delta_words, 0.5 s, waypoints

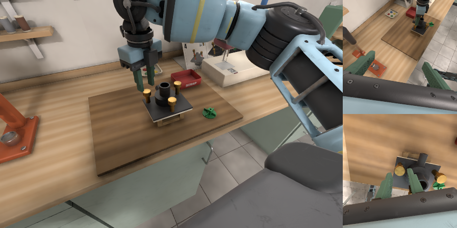R -79 256 391, -1 100 0, 64 1 77, 34. L -387 32 126, 39 67 63, 76 16 -63, 110. Base. Head -29 45. Camera 1306, 0 70 71, 100 0 0

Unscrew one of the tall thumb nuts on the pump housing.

R left 1 down 26 away 1 tipnear 1 cw 36 L right 0
